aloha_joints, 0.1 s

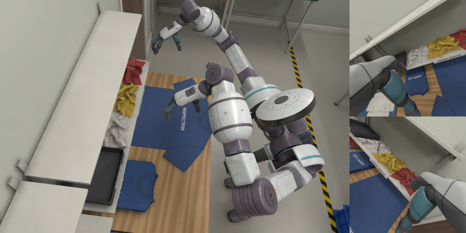R joints 45 91 35 105 92 -97 16, 548 -585 1209, 0 0 -100, 100 0 0, 119, tips 21 -14 152, 30 130 154, 6 130 155. L joints 159 21 -75 104 90 -104 83, 594 -89 1281, 0 0 -100, -100 0 0, 119, tips 21 14 152, 30 -130 154, 6 -130 154. Torso joints 291. Base. Camera 849 552 2194, -19 -55 -81, -97 23 7
[2.780, 0.369, -1.303, 1.817, 1.578, -1.823, 1.442, 1.00, 0.021, 0.014, 0.152, 0.030, -0.130, 0.154, 0.006, -0.130, 0.154, 0.789, 1.580, 0.606, 1.838, 1.613, -1.693, 0.275, 1.00, 0.021, -0.014, 0.152, 0.030, 0.130, 0.154, 0.006, 0.130, 0.155, 0.291, 0.000, 0.000, 0.000]

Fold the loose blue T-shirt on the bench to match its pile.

[2.779, 0.370, -1.304, 1.817, 1.578, -1.823, 1.440, 1.00, 0.021, 0.014, 0.152, 0.030, -0.130, 0.154, 0.006, -0.130, 0.154, 0.788, 1.583, 0.605, 1.838, 1.614, -1.689, 0.276, 1.00, 0.021, -0.014, 0.152, 0.030, 0.130, 0.154, 0.006, 0.130, 0.155, 0.291, -0.025, -0.026, 0.014]
